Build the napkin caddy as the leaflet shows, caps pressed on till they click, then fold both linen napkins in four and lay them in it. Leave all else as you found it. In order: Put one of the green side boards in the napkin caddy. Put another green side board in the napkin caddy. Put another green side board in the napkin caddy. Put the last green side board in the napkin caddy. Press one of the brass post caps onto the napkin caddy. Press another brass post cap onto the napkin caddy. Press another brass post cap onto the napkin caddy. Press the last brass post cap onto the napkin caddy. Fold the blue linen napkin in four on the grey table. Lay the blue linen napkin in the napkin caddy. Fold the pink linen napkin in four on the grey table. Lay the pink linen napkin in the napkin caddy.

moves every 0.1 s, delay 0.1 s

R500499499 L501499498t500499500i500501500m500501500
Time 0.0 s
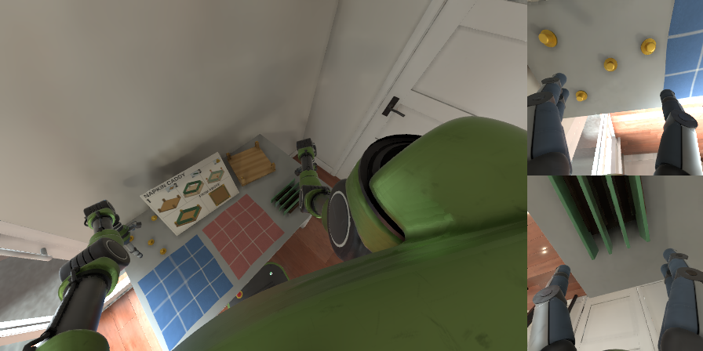C557 R562721385500600500450500587126t500425646i512574647m488574647e547643317 L348721298500600500550500413126t500575645i512426647m488426647e396625262

R500499499 L505498498500502500500t500491500i500509500m500509500
L511498498501506501500t500488500i500512500m500512500
L516498497504509504500t500489500i500511500m500511500
L517498496508510508500t500489500i500511500m500511500
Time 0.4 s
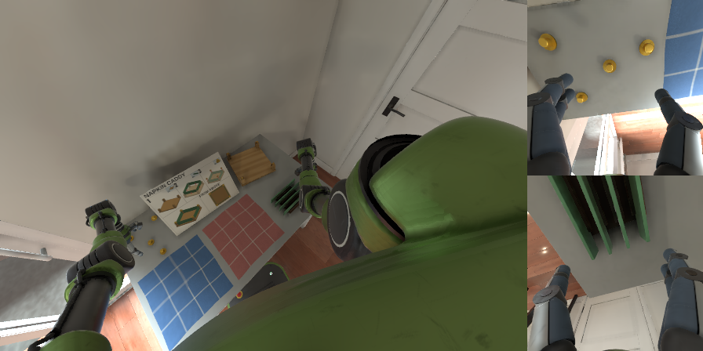C557 R562721385500600500450500587126t500425646i512574647m488574647e547643317 L350721298500600500547501412112t500565646i512436647m488436647e398627260

L521498496511514511500t500489500i500511500m500511500
L538497496510524510500t500489500i500511500m500511500
L555495495506535508500t500489500i500511500m500511500
L569494495500542505500t500489500i500511500m500511500
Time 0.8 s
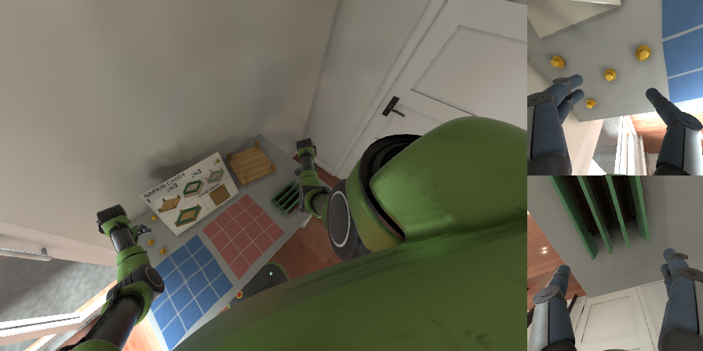C557 R562721385500600500450500587126t500425646i512574647m488574647e547643317 L359721298490599512527515405085t500552646i512449647m488449647e415644248

L574493495496544503500t500489500i500511500m500511500
L576494495493544501500t500489500i500511500m500511500
L575494495492544500500t500489500i500512500m500512500
L575494495491544499500t500488500i500512500m500512500
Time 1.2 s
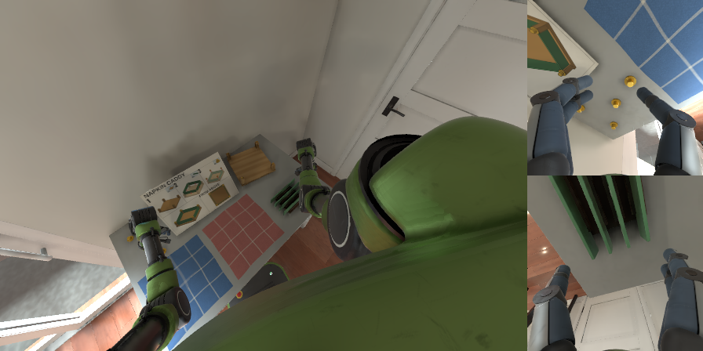C557 R562721385500600500450500587126t500425646i512574647m488574647e547643317 L383719297493599512476510403059t500538646i512463647m488463647e435653234

L574494495491543498500t500497499i500502499m500502499
L571495495491541498500t500490497i500508498m500508498
L563496496492538498500t500495500i500505500m500505500
L550496496495532499500t500491498i500507499m500507499
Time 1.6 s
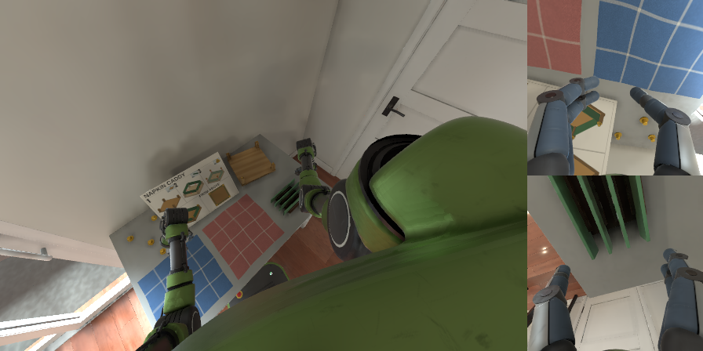C557 R562721386500600500450500587126t500425646i512574647m488574647e547643317 L409717295498600503432501426039t500528644i512472646m488472646e444656224

L537497497497524499500t500502501i500499501m500499501
L524498497499516499500t500502501i500500501m500500501
L514499498500510499500
Li500501500m500501500
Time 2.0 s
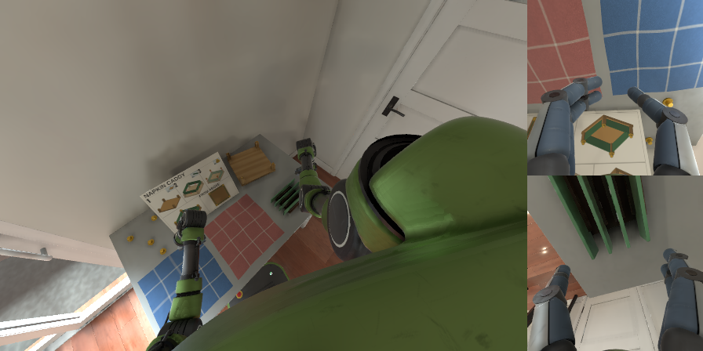C557 R561721386500600500450500587126t500425646i512574647m488574647e546643317 L421716295499600500415499448036t500527645i512474647m488474647e447656218

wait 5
L500499498
hold
hold
hold
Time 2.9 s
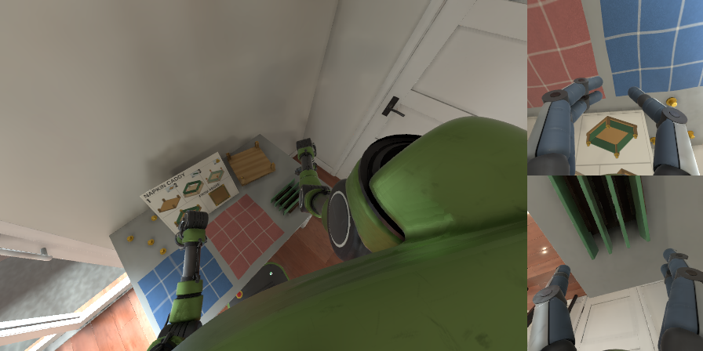C557 R561721386500600500450500587126t500425646i512574647m488574647e547643317 L422716294500600500413500450035t500527646i512475647m488475647e447656217

B501499499
B503493493
B507483483
B512472472
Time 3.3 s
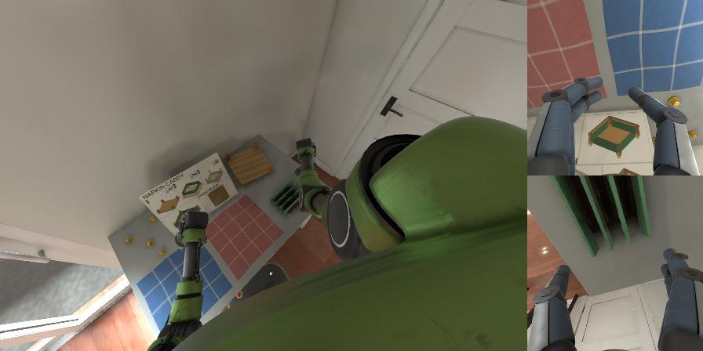C557 R562721386500600500450500587126t500425646i512574647m488574647e547643318 L423716295500600500413500450035t500527646i512475647m488475647e448656217

B516462462
B520454454
L503499502 B522447447
B523442442
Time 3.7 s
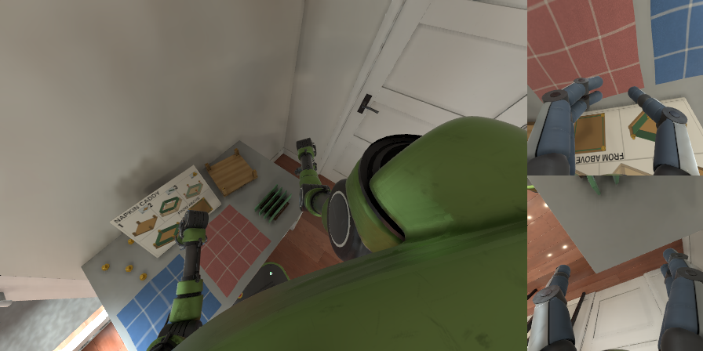C557 R562721386500600500450500587126t500425646i512574647m488574647e544643317 L423716295500600500413500451035t500527646i512475647m488475647e446656214

B524439439
B524438439
B524440440
B522443443
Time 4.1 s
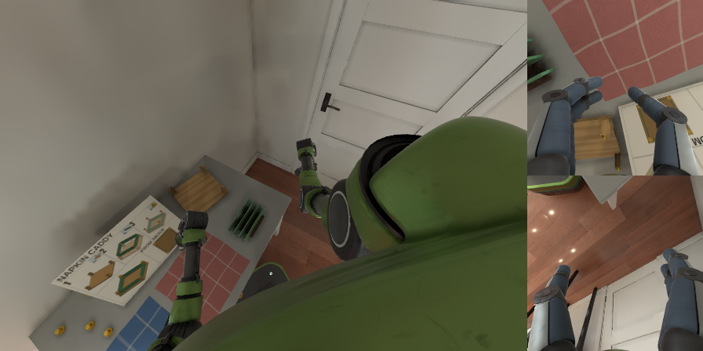C557 R562721385500600500450500587126t500425646i512574647m488574647e543643315 L422716294500600500413500450035t500527646i512475647m488475647e446656212

B521449448
B518456456
B515465464
B511475474
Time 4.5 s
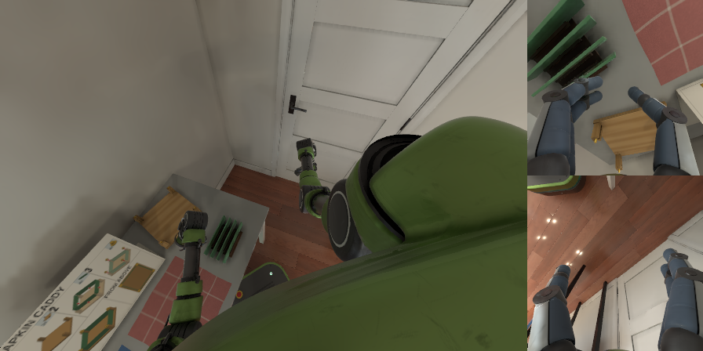C557 R561722384500600499450500587126t500425646i512574647m488574647e543643314 L421716293500600500413500450035t500527646i512475647m488475647e445656213

B507485485
hold
hold
hold
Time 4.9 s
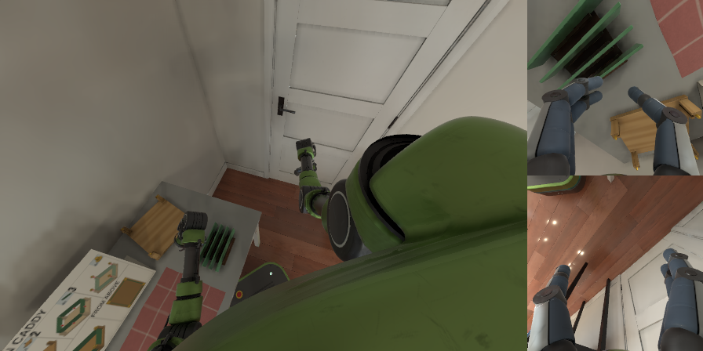C557 R560721385500600500450500587126t500425646i512574647m488574647e545644315 L421716293500600500413500450035t500527646i512475647m488475647e446656215

hold
hold
hold
hold
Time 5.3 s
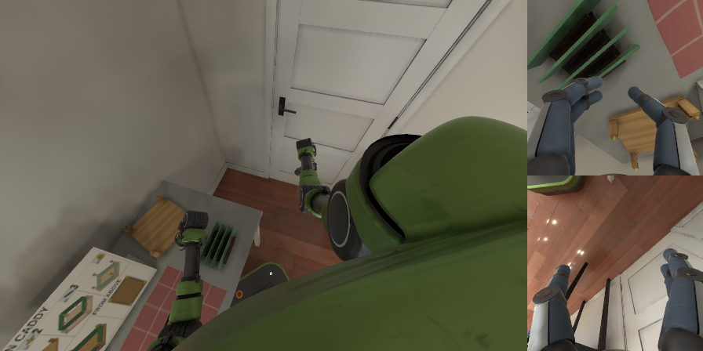C557 R562721386500600500450500587126t500425646i512574647m488574647e547643318 L422716295500600500413500450035t500527646i512475647m488475647e447656217

hold
hold
hold
hold
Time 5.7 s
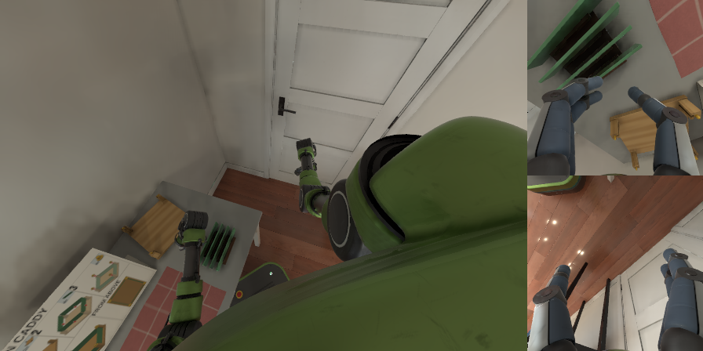C557 R561721385500600500450500587126t500425646i512574647m488574647e546643317 L422716294500600500413500450035t500527646i512475647m488475647e447656217

hold
hold
hold
hold
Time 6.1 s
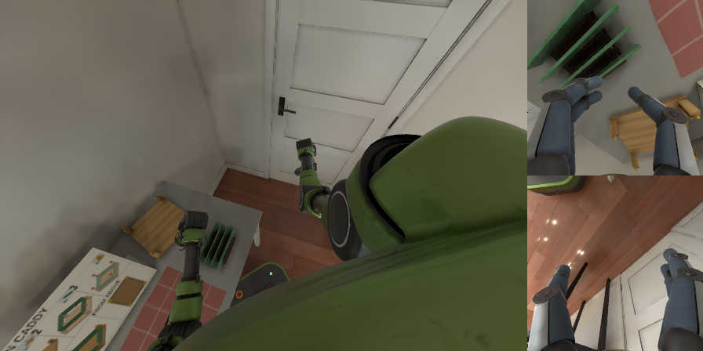C557 R561721386500600500450500587126t500425646i512574647m488574647e546643317 L422716294500600500413500450035t500527646i512475647m488475647e447656217

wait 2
L507500498500506500500
L517500498500513500500
L535500498500526500500
L550499497500537500500
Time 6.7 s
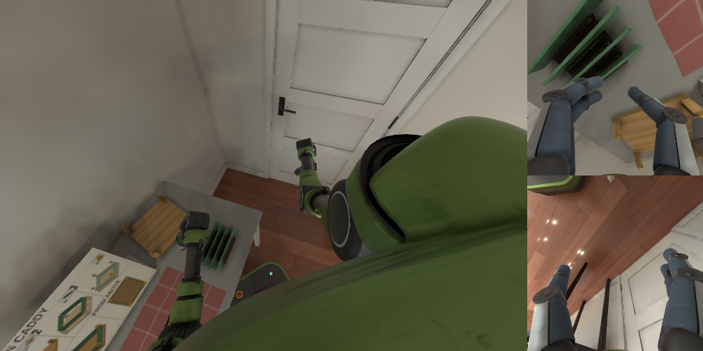C557 R562721386500600500450500587126t500425646i512574647m488574647e547643317 L424716294500600500410500456035t500527646i512475647m488475647e447656216

L560499496500545500500
L562500496500547499500
L552505496500541499500
L540512497501532499500
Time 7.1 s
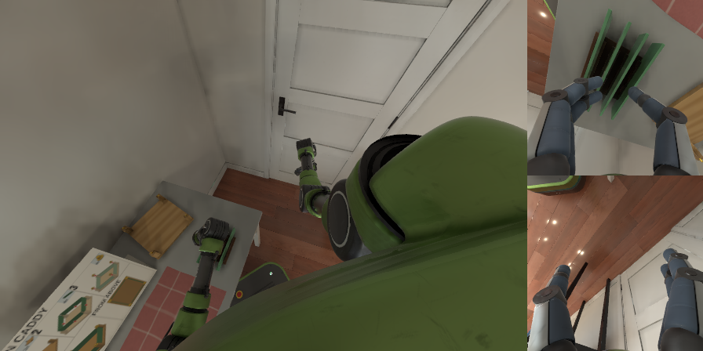C557 R561721386500600500450500587126t500425646i512574647m488574647e546643317 L442716294499600499400499501035t500527646i512475647m488475647e446656209

L524520498501520499500
L513525498500511499500
L506522499
L502516499
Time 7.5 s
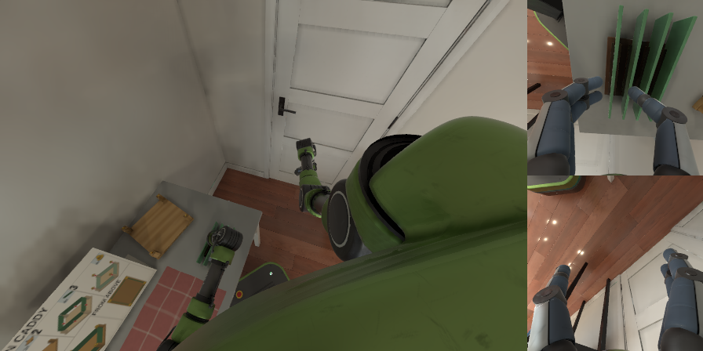C557 R561721386500600500450500587126t500425646i512574647m488574647e546643318 L453721293499600500405500530035t500527646i512475647m488475647e444656206

L500509499
hold
hold
hold
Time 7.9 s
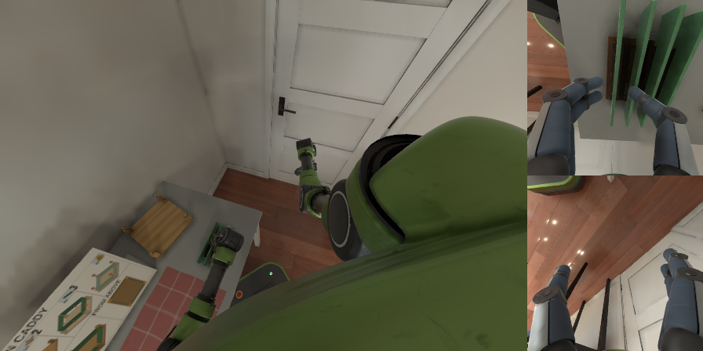C557 R561721386500600500450500587126t500425646i512574647m488574647e546643317 L454726293500600499405500532035t500527646i512475647m488475647e445656207

L500506499t500496500i500504500m500504500
L500513499501500500500t500495500i500505500m500505500
L500520499t500495500i500505500m500505500
L499522499t500495500i500505500m500505500
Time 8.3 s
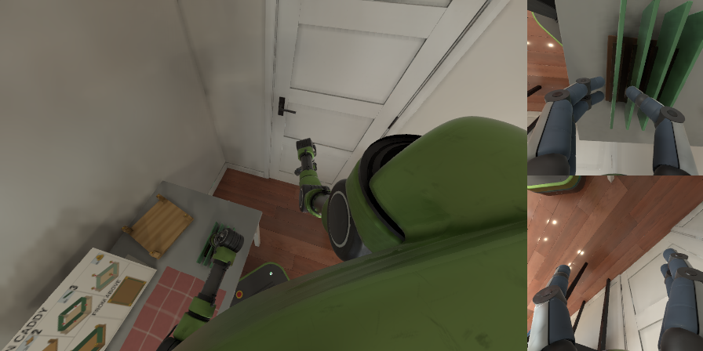C557 R561721386500600500450500587126t500425646i512574647m488574647e546643317 L454729294500600500405500531028t500523646i512478647m488478647e445656207

L499520499t500495500i500505500m500505500
L499515499t500495500i500505500m500505500
L500509499t500495500i500505500m500505500
Lt500495500i500505500m500505500
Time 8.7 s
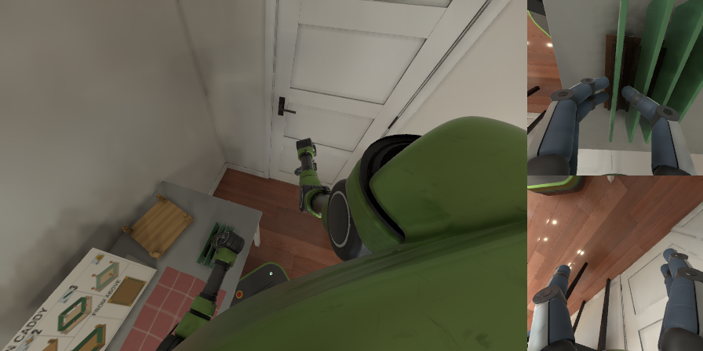C557 R561721386500600500450500587126t500425646i512574647m488574647e546643317 L454735294500600500405500531017t500517646i512484647m488484647e445656208

L500501499t500495500i500505500m500505500
Lt500495500i500505500m500505500
Lt500495500i500505500m500505500
Lt500495500i500505500m500505500
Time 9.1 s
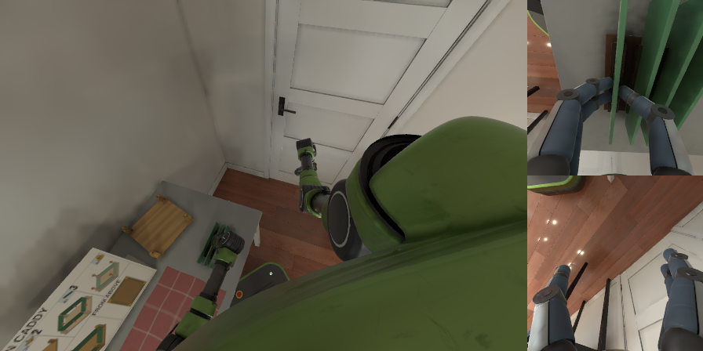C557 R561721386500600500450500587126t500425646i512574647m488574647e546643317 L454736294500600500405500531005t500512646i512489647m488489647e445656209

Lt500499500i500501500m500501500
L500499499t500491496i500507497m500507497
L500493499t500482490i500514493m500514493
L499484499t500476486i500519490m500519490
